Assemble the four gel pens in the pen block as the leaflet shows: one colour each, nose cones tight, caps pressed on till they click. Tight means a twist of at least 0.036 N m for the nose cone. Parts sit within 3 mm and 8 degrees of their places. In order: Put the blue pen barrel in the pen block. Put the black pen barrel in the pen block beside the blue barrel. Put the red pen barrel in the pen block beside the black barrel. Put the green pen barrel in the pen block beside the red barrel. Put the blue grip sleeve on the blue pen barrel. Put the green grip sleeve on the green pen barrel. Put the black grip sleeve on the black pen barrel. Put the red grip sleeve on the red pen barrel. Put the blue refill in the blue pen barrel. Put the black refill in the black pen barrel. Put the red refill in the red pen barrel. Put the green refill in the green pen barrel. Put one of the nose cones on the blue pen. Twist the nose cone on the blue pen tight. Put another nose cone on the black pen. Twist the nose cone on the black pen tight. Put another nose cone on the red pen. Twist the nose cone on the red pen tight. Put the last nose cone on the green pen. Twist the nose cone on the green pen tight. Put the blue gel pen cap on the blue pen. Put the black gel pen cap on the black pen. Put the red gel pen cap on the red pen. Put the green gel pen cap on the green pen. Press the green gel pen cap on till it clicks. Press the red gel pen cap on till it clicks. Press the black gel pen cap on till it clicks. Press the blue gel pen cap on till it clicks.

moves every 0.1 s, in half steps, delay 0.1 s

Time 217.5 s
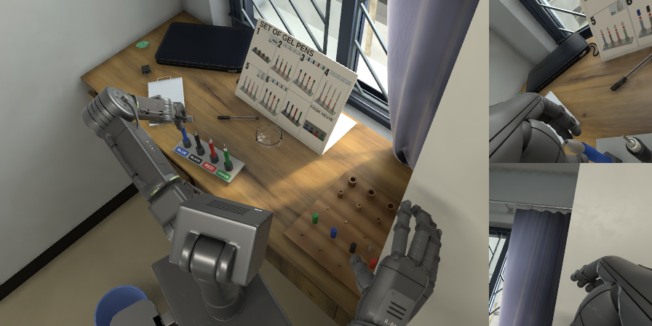C555 R525633312510542590558424529081t513490603i518589604m503590605r489590602l476588586e481676211 L420791494501600500513500401020t513477604i520444606m506444606r492466555l482467549e403695422

L504496501501366502500t500495500i500507500m500506500
L504498501501374502500i500507500m500506500
L506498498501410502500t500496500i499507499m500506499
L504498499501450502500t500496500i499507499m500506499
L502498499t500499500i500502500m500501500
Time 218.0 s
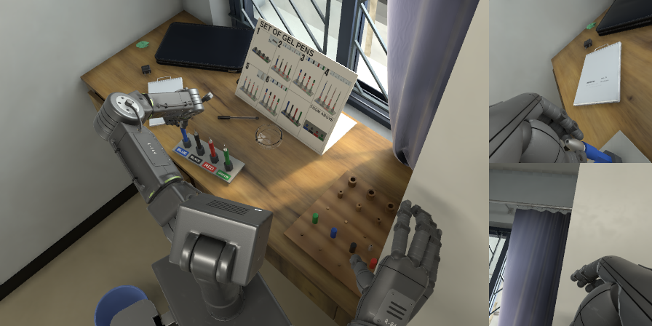C555 R525633313510542590558424529081t513490603i518589604m503590605r489590602l476588586e481676211 L420791494500600500583500444008t512473605i520452606m506451605r492467556l482467550e406704427

Lt501496498i500502499m499501499r500500499l500500499
L500498500500500500500t501495498r500500498l500500498
L500498500
Lt501497499i499502499r500500498l501500498
hold
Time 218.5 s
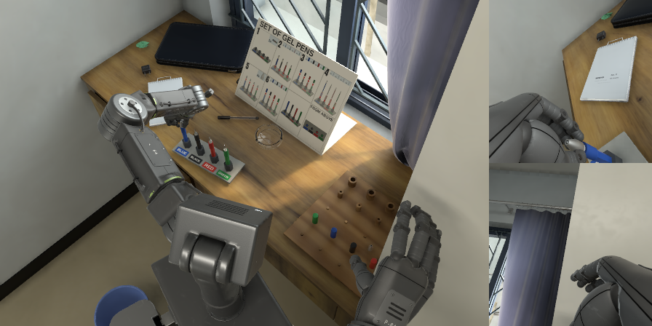C555 R525633312510542590558424529081t513490603i518589604m503590605r489590602l476588586e481676211 L420791494500600500585500447007t512472604i521452605m505452605r492467554l482467548e407705428

hold
L501498497500524500500r499499499l500499499
L501498497500550500500
L499498498500582500500
L499498498502606499500
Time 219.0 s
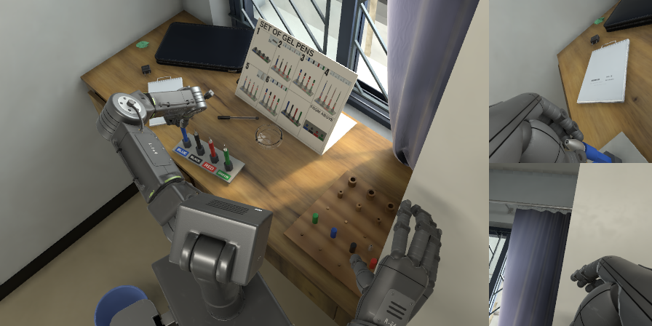C555 R525633313510542590558424529081t513490603i518589604m503590605r489590602l476588586e481676211 L420791494500600500579500438007t513472604i520452605m505452605r491466552l482466547e406703427

L499498496500620500500
L501498496500628500500
L501498496500630500500t499497500
L499498498502630499500
L499498498502630499500
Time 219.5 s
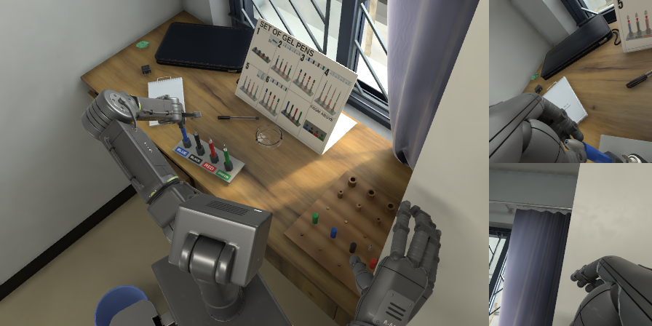C555 R525633312510542590558424529081t513490603i518589604m503590605r489590602l476588586e481676211 L420791494500600500507500400007t513472604i520452605m505452605r491466552l482466547e403694422

L501496497500630500500
L501498497500630500500
L501500496498630501500
L499500498498630501500
L499500496498620501500
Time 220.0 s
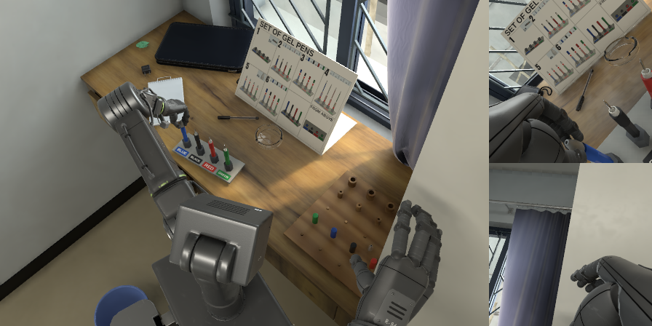C555 R525633312510542590558424529081t513490603i518589604m503590605r489590602l476588586e481676211 L420791495500600501424501435007t513472605i520452605m505452605r491466552l482466547e411697428

L496500495498574501500t500499500i500501500
L498500494498516501500t500501500i500499500m500499500
L503498497499450498500t500502500i500498500m500498500
L503496497499404498500t500502500i500498500m500497500
L501496496500378500500t500503500i500497500m500497500
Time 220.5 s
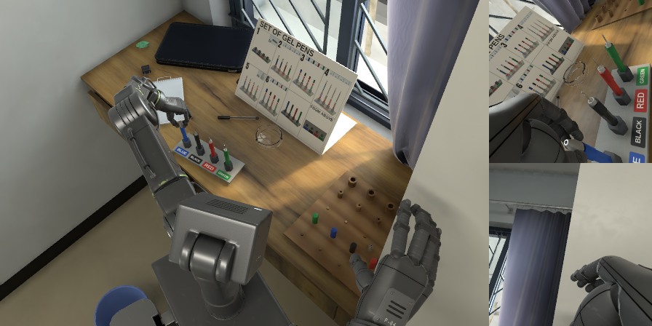C555 R525633313510542590558424529081t513490603i518589604m503590605r489590602l476588586e481676211 L420791495500600500404500472009t513473605i520451605m505451605r491466552l482466547e412706431

L498498494500368500500t500504500i500494500m500495500r500500501l500500501
L498498494500366500500t500503500r500500502l500501502
L498500494500364500500m500497500l500501502
L500500494498364501500r500500502l500501502e436512459
L501500491496366501500
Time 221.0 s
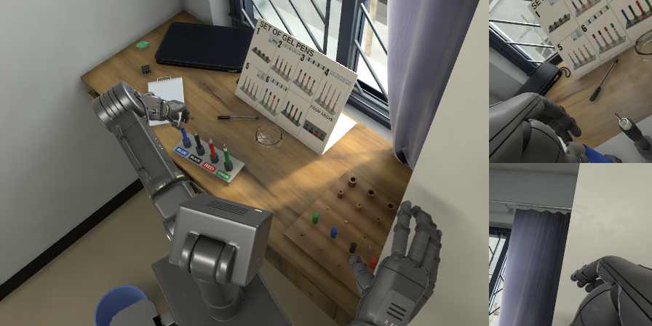C555 R525633312510542590558424529081t513490603i518589604m503590605r489590602l476588586e481676211 L420791495501600501474501403020t512477605i520445605m505445605r491466554l482467549e404693422

L502498495498366501500r500500501
L504496501501366502500t500495500i500503500m500502500r500500501l501500501
L505496502503366501500t500493500i500505500m500504500
L505496502501374502500i500505500
L504498501501410502500t500494500i500505500m500504501
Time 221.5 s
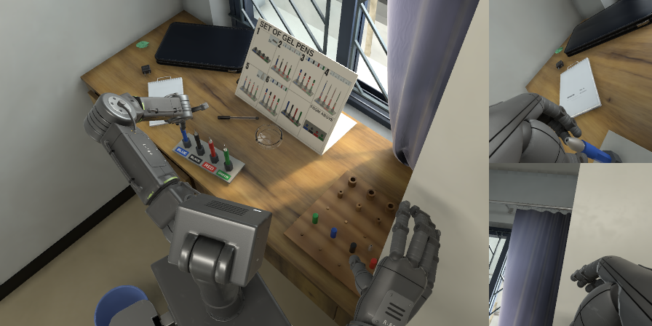C555 R525633312510542590558424529081t513490603i518589604m503590605r489590602l476588586e481676211 L420791494501600500557499418014t512474605i520447605m505447605r491466555l482467550e403700423

L502500499501450502500t500494500i500505500m500504501
L500498500501482502500t500499500i500501500m500505500
Lt501495498i499502499m500502498
L499498498t501494498i499502499r500500498l500500498
Lm500500499
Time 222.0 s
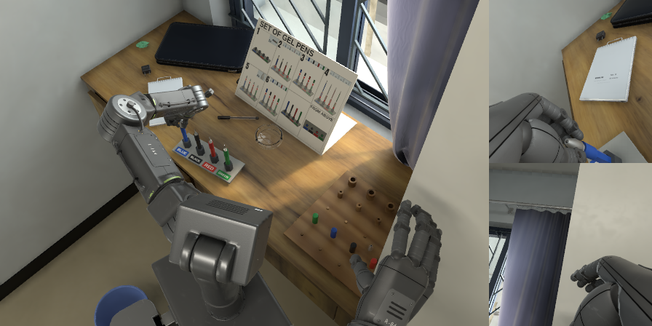C555 R525633312510542590558424529081t513490603i518589604m503590605r489590602l476588586e481676211 L420791494500600500585500447007t512471605i520451606m505451606r491466556l482467550e406705427

L500500500500504500500i499503499m500502499r500500497l500500498
L502498499500524500500l500499498
L501498497500548500500
L501498497500580500500
L499498496500606500500
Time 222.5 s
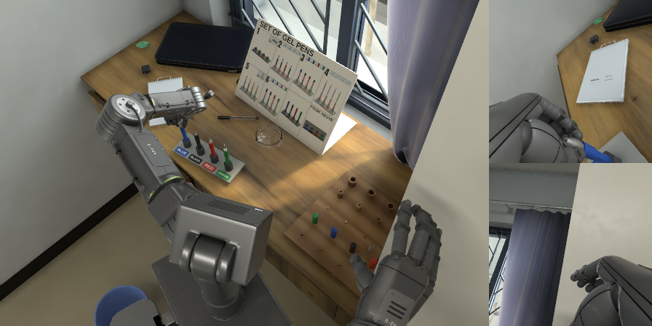C555 R525633313510542590558424529081t513490603i518589604m503590605r489590602l476588586e481676211 L420791494500600500575500434006t512469605i520451606m505450605r491466552l482466547e404702425

L499498496500622500500
L499498496500628500500
L501498496500630500500
L499498498502630499500
L501498502504630499500e559480534
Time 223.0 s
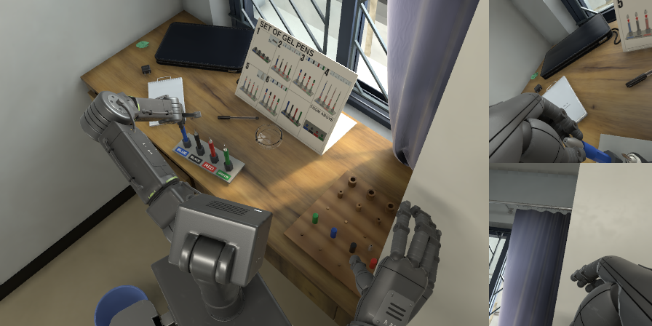C555 R525633312510542590558424529081t513490603i518589604m503590605r489590602l476588586e481676211 L420791494499600499498499400007t512470605i520451606m505450605r491466552l482466547e404693422

L501498502502630499500
L501498497500630500500
L501500496498630501500
L501500496498630501500
L499500496498622501500t499496499i500502500m500501500
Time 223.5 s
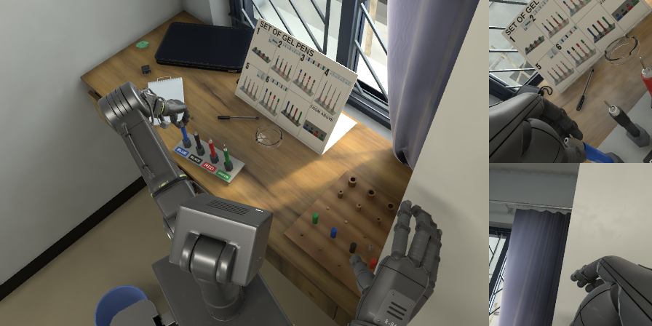C555 R525633312510542590558424529081t513490603i518589604m503590605r489590602l476588586e481676211 L420791495500600501424501435007t513470605i520451606m505450605r491466552l482466547e411697428

L499500496498574501500t500499500i500501500m500501500
L499500496498516501500t500501500i500499500m500499500
L503498497500452500500t500501500i500498500m500499500
L501498497500406500500t500502500i500498500m500497500
L501496496500378500500t500502500i500497500m500497500
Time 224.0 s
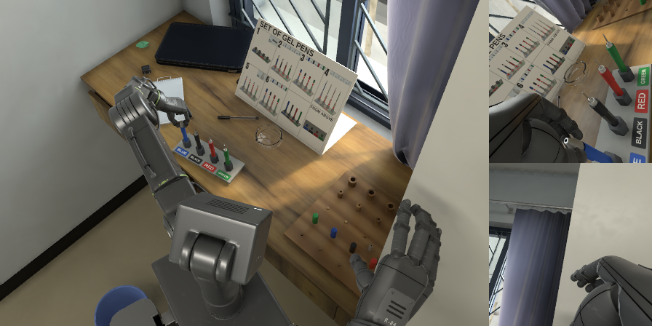C555 R525633313510542590558424529081t513490603i518589604m503590605r489590602l476588586e481676211 L420791495500600500406500465010t513472605i520449606m505449605r491466552l482466547e412702430

L499498496500368500500t500506500i500495500m500494500
L499498496500366500500t500505499m500496500r500500502l500500501
L498500494500366500500t500503499m500498500
L499500492498366501500l500500501e434512458
L501500491497366499500r500500502l500500501
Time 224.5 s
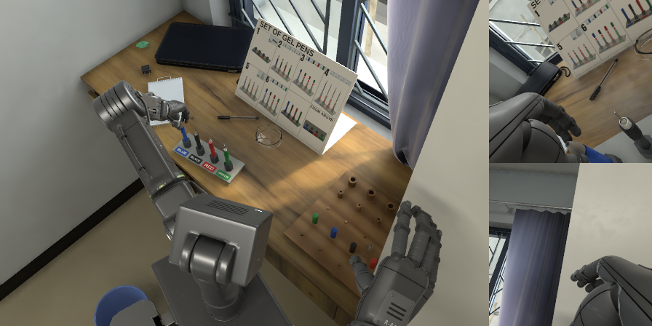C555 R525633312510542590558424529081t513490603i518589604m503590605r489590602l476588586e481676211 L420791495500600501474501404020t512477605i520444606m505444605r491466554l482466548e405693422

L503498497500366500500l500500501
L505496502503366501500t500497500i500505499m500502500l501501502
L505496502501366502500t500495500i500507499m500505500
L505496502501372502500
L504498501501408502500t500496500i500505500m500505500
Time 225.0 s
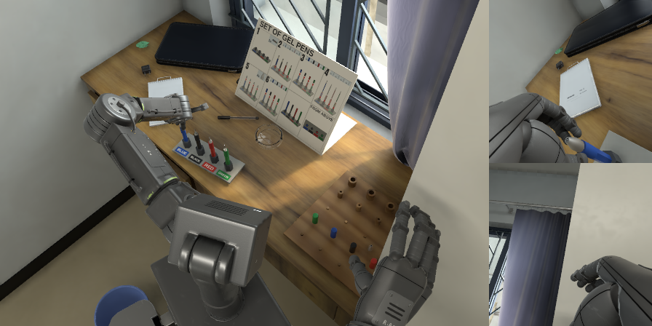C555 R525633312510542590558424529081t513490603i518589604m503590605r489590602l476588586e481676211 L420791494501600500565499424013t513474604i520449605m505447605r492466556l482467550e404702425

Lt500496500i500504500m500505500
L502498499t500496500i500504500m500505500
Lt500501500i499500500m500505500
Lt501495498i499502499m500501499r500500499l500500499
L500498500500500500500r500500498l500500498
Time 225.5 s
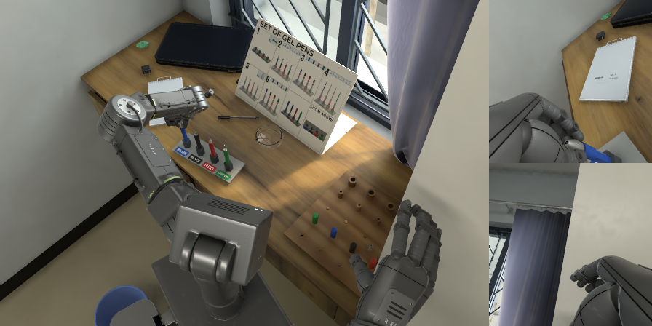C555 R525633312510542590558424529081t513490603i518589604m503590605r489590602l476588586e481676211 L420791494500600500585500447007t512472605i520452606m505452606r492466556l482467550e406706427

Lr500500497
Lt500496499
L501498497l500499499
L501498497500504500500r500499499l500499499
L501498497500522500500
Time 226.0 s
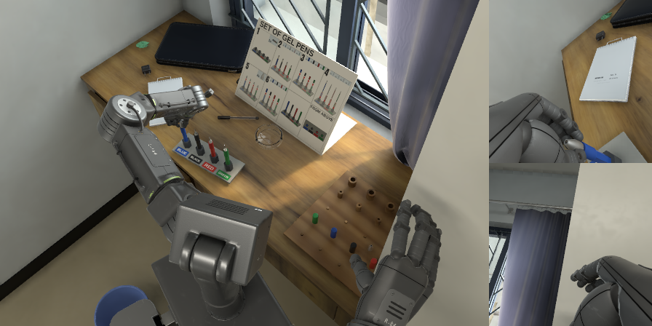C555 R525633312510542590558424529081t513490603i518589604m503590605r489590602l476588586e481676211 L420791494500600500585500447007t513471604i520452605m505451605r492466553l482467548e406706427

L499498498500548500500
L499498498500580500500
L499498498500606500500
L501498496500622500500
L501498496500628500500
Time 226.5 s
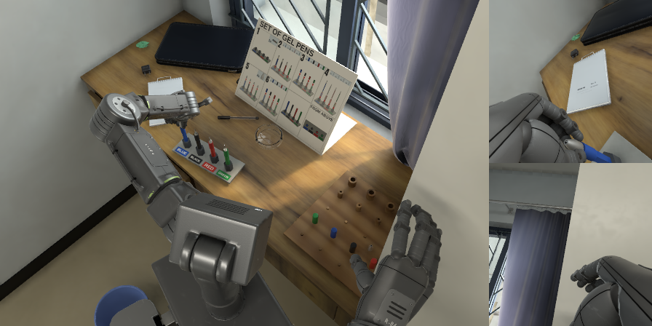C555 R525633312510542590558424529081t513490603i518589604m503590605r489590602l476588586e481676211 L420791494500600500551500414007t513471604i520452605m505451605r492465552l482466547e402698423

L500498494500630500500
L499498498502630499500
L500496500502630499500e564476536
L503496501502630499500
L503498497500630500500
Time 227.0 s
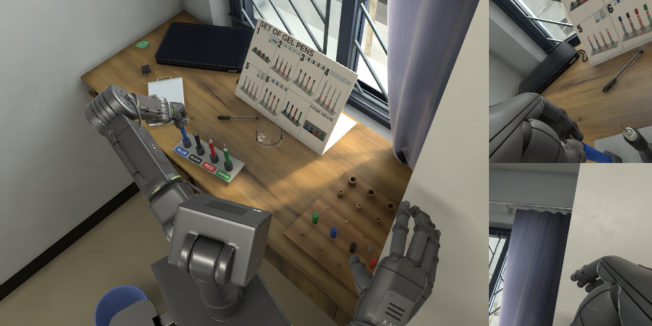C555 R525633312510542590558424529081t513490603i518589604m503590605r489590602l476588586e481676211 L419791494500600501471501404007t513471604i520452605m505451605r492465552l482466547e407692424

L500500494498630501500
L498500494498630501500
L499500496498622501500t500497500i500501500
L496500495498574501500t500499500m500501500
L498500494498516501500t500501500i500499500m500499500
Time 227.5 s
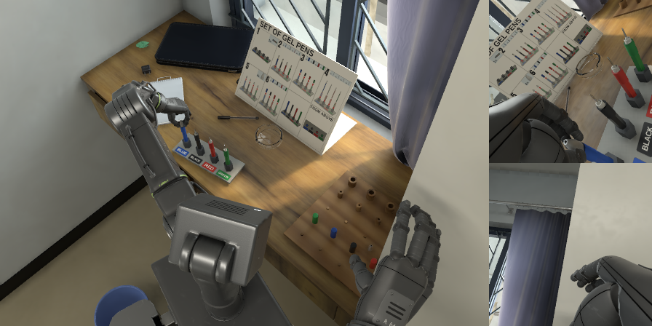C555 R525633312510542590558424529081t513490603i518589604m503590605r489590602l476588586e481676211 L420791495500600501403500474007t513471605i520452605m505451605r492465552l482466547e413708432

L501500496499450498500m500498500
L503498497500404500500t500502500i500498500m500497500
L501496497500378500500t500503500i500497500m500497500
L499496496500368500500t500505500i500494500m500495500
L499498496500368500500t500503500r500500502l500500501
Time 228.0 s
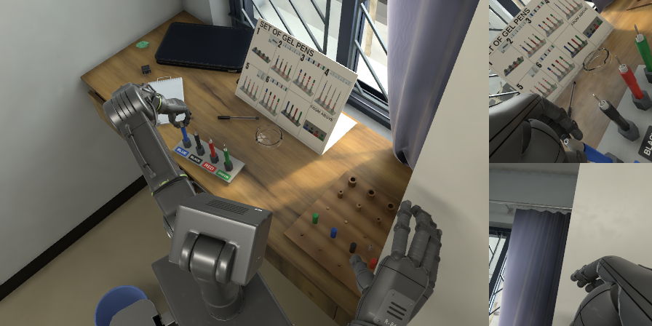C555 R525633312510542590558424529081t513490603i518589604m503590605r489590602l476588586e481676211 L420791495500600501419500442012t512474605i520450605m505448605r492465552l482466547e412699429

L498500494500368500500
L499502492498370501500r500501502l500500501e430514455
L501500491497368499500r500500501l500500501
L502498495498368501500r500500501
L504496501501366502500t500497500i500503500m500502500r500500501l501501502
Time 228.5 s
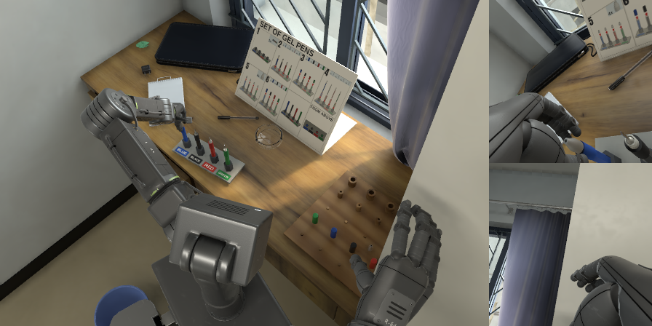C555 R525633312510542590558424529081t513490603i518589604m503590605r489590602l476588586e481676211 L420791494501600500501500400019t512477605i520445605m505445605r492466554l482466548e402695421

L505496502501366502500t500494500i500505500m500505500
L505496502501370502500i500505500
L504498501501406502500t500495500i500506500m500505500
L504498499501448502500t500495500i500506500m500505500
Lt500498500i500503500m500505500
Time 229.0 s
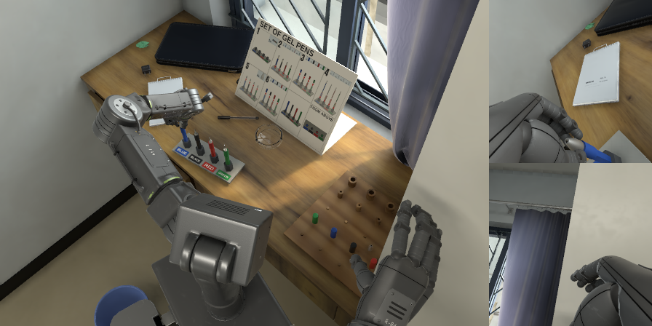C555 R525633313510542590558424529081t513490603i518589604m503590605r489590602l476588586e481676211 L420791494501600500580499440009t512472605i520450606m505449605r492466555l482467550e405705426

Lt501496499i499502499m500501499
Lt501494498i499503499m500501499r500500498l500500499
Ll500500498
Lt501495499i499503499m500502499r500500497
Lt501496499l500500498
